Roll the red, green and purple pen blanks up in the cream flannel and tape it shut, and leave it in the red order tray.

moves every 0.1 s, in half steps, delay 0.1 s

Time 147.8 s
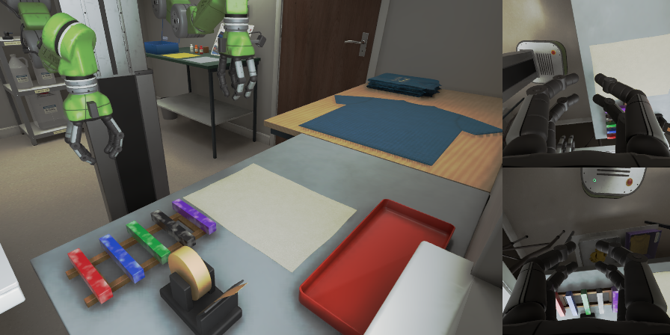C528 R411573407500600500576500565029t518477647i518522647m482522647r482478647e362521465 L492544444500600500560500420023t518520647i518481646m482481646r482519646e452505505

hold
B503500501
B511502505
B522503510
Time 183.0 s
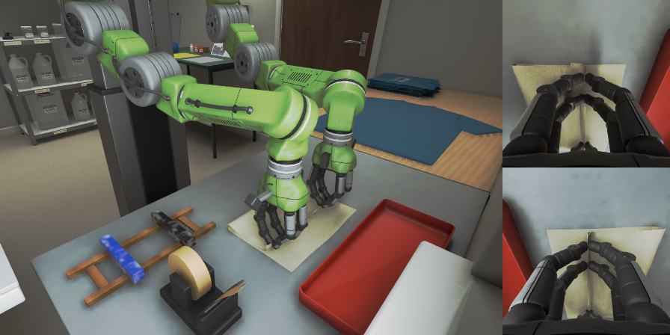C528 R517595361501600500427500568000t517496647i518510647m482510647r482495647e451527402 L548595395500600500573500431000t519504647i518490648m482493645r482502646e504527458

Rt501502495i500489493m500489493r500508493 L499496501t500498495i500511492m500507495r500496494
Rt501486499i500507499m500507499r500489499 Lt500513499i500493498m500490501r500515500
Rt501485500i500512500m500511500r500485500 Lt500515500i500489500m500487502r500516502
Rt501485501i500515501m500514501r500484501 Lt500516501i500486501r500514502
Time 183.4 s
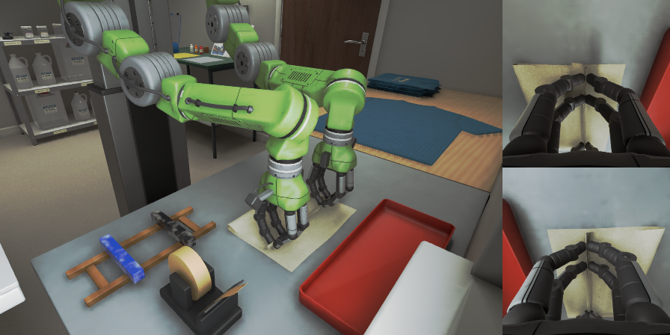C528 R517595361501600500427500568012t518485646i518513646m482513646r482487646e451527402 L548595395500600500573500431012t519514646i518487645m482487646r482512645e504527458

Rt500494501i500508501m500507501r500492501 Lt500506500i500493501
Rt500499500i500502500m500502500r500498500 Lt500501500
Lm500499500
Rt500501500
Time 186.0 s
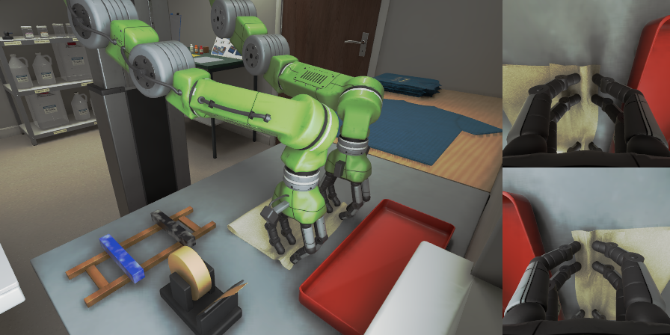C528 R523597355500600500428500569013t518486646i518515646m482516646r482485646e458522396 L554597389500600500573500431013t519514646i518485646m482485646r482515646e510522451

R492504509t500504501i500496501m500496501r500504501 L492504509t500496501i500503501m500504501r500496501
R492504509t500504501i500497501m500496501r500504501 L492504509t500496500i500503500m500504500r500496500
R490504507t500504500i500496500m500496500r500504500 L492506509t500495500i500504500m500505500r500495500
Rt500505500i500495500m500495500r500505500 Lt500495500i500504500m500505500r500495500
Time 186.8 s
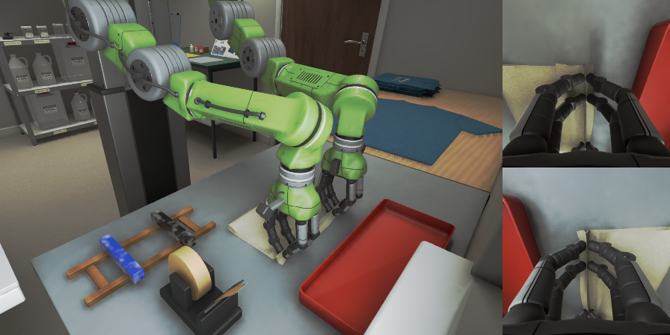C528 R521596357500600500428500569000t518494648i518509648m482508648r482492648e455524399 L552596390500600500573500431000t519505648i518490648m482493648r482508648e508524454

R472450526t500504498i500496498m500496498r500504498 L472450526t500496498i500504498m500505498r500495498
R464454535t500515493i500483491m500482490r500518490 L464452535t500485492i500520490m500521489r500479489
R460464539t500525487i500469481m500468479r500532479 L458464540t500475485i500534479m500534478r500466478
R455482540t500531481i500460471m500460470r500540470 L455482543t500469479i500543470m500543468r500457468
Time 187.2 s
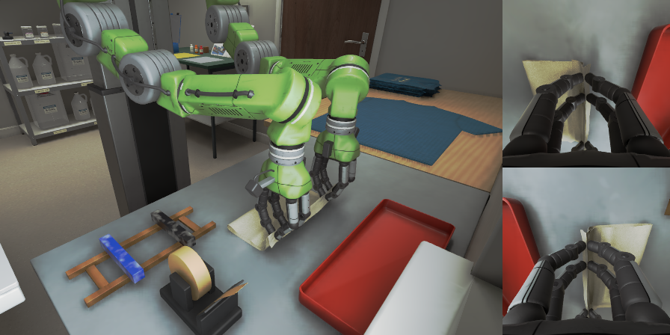C528 R515586363501600500428501569000t518494647i518508647m482508648r482493648e447527404 L546586396500600499573499431000t519504648i518490648m482493648r482508648e502527462

R454500542t500530481m500460471r500540471 L454500542m500542469r500458469
R458514540 L458514540
R464522535i500460472 L462522536
R472524526 L472524526t500470480
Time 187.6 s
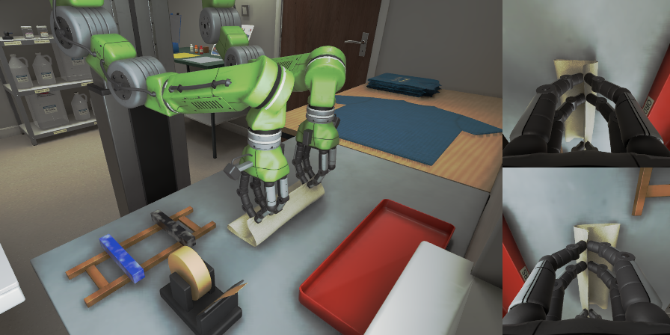C528 R505588372500600500428500569000t519494647i518508647m482507647r482493647e438532411 L537587405500600500573500431000t519504648i518490648m482494648r482508648e495532471

R480522517 L483524517
R492514509 L492514509
R497506503
L499500501
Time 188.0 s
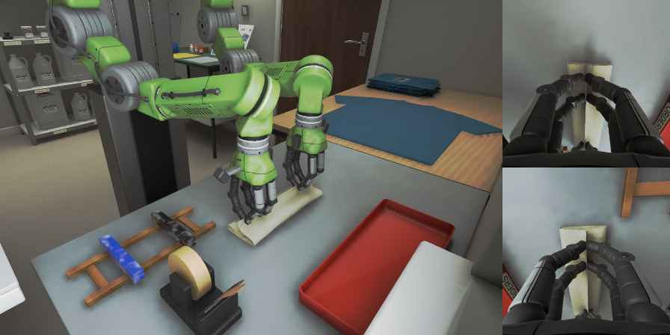C528 R503591374500600500428500569000t519494647i518508647m482507647r482493647e436534412 L534591408500600500573500431000t519504648i518490648m482494648r482507648e493534473

hold
hold
Rt500529482i500462474m500461473r500538473 Lt500471481i500541472m500540471r500459471
R499496501t500517489i500474484m500474483r500526483 L499496501t500490493i500522488m500521487r500479487
Rt500497497i500498496m500498495r500501496 Lt500526501i500483500m500481500r500519500
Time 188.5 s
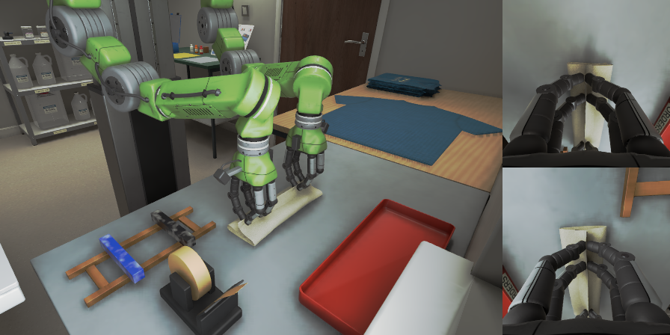C528 R503591374500600500428500569000t519494647i518508647m482507647r482493647e436534412 L534591408500600500573500431000t519504648i518490647m482493648r482507648e493534473

Rt500484499i500514499m500514499r500485499 Lt500543500i500457499m500454499r500546499
Rt500483500i500517501m500517500r500482501 Lt500549499i500450500m500448498r500552499
R499496501t500486501i500516502m500516502r500483502 L499498501t500530498i500467499m500465498r500534498
R492486506t500495501i500507501m500507501r500493501 L493488507t500512498i500487498m500487498r500513498
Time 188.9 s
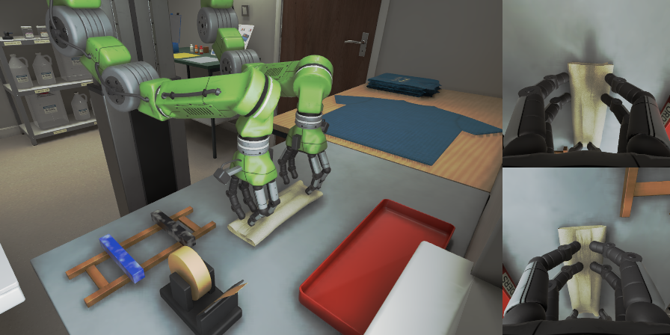C528 R503591374500600500428500569028t519477646i518521646m482522646r482478646e436533412 L534590408500600500573500431089t519553647i518447647m482447647r482553647e493533473

R487470510499498501500t500500501m500501500 L489476512
R490442502t500501500r500501500 L496454516
R495418485500500500500 L509436520
R501412465 L529436531
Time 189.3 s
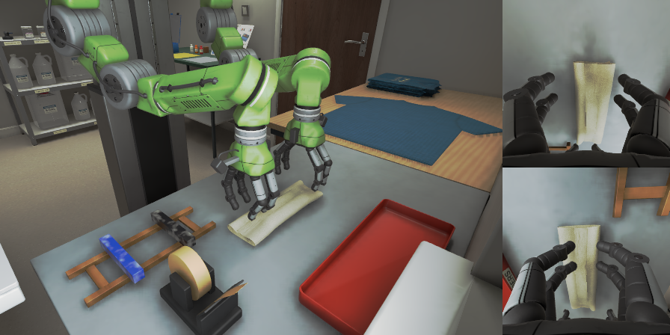C528 R501582374500600499427500568030t519477647i518523646m482523646r482477647e436530412 L534583410500600500573500431095t519555646i518445646m482445647r482555646e492531475

R505416446 L545444543
R504428429500502500500 L546456544
R503438419 L542464537
R498458410 L530474529
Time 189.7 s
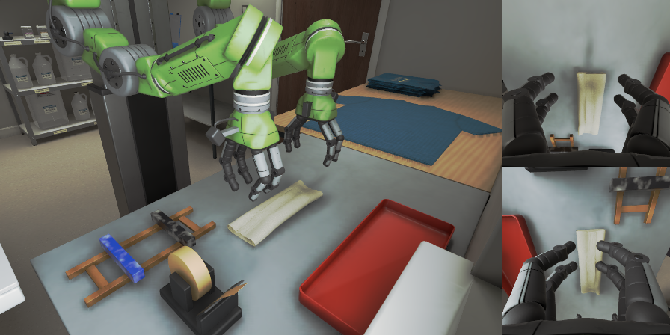C528 R502564359500600500428500569030t519477646i518523646m482523646r482477647e442521404 L543572419500600499573500431095t519555646i518444646m482445647r482555646e495527477

R496476404499502501500 L519482521
R494488400 L509490511
R494492397499502499500
R493496398499502499500
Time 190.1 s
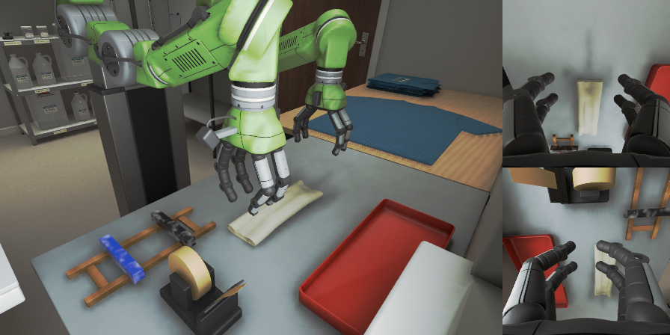C528 R502561338499600501429499570030t519477646i518523646m482523646r482477647e447513390 L546569422500600500573500431095t519555646i518444646m482445647r482555646e496526478

R494496400
R494496408
R496496421
R496498441499502499500
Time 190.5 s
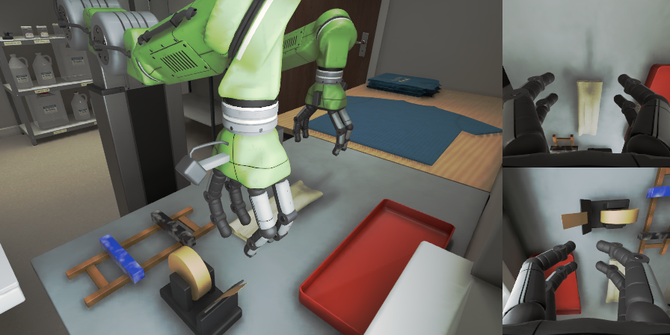C528 R501560318499600501429499570030t519477646i518523646m482523646r482477647e451505377 L546569421500600500573500431095t519555646i518444646m482445647r482555646e496526478

R498498462
R498498482
hold
hold
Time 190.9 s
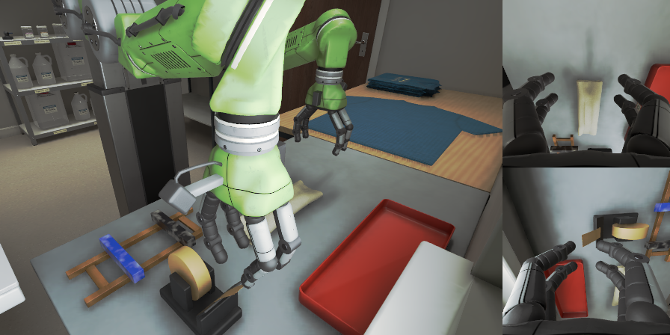C528 R501560312500600501430499571030t519477646i518523646m482523646r482477647e452502373 L546569421500600500573500431095t519555646i518444646m482445647r482555646e496526478

hold
hold
hold
R499498504
hold
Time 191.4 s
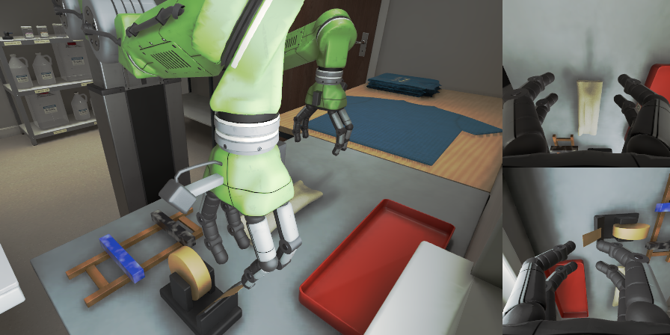C528 R501560312500600500430500571030t519477646i518523646m482523646r482477647e452502373 L546569421500600500573500431095t519555646i518444646m482445647r482555646e496526477

R499498504
hold
hold
R500524506499496499500
R502548510499494499500
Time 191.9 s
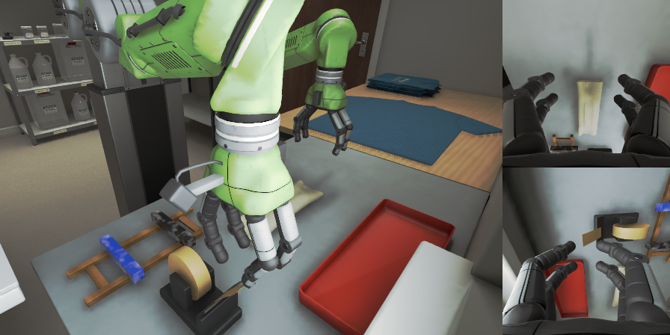C528 R501564313500600500428500570030t519477646i518523646m482523646r482477647e452503373 L546569422500600500573500431095t519555646i518444646m482445647r482555646e496526477

R500550508
R500536503
R499518501
hold
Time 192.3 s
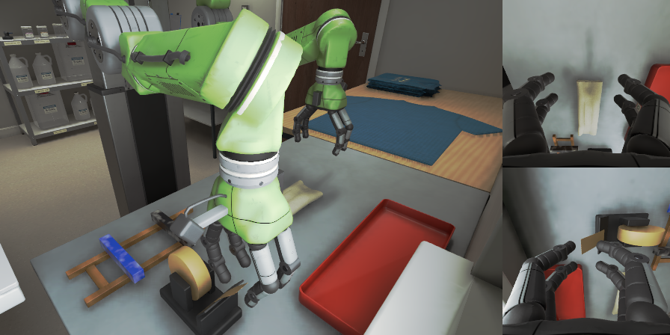C528 R501570313500600500428500569030t519477646i518523646m482523646r482477647e452507374 L546569421500600500573500431095t519555646i518444646m482445647r482555646e496526477

hold
R499498504
Rt500502500i500498500m500498500r500503500
R499498504500498500500t500505500i500495500m500496500r500505500
R497498503m500496500r500505500
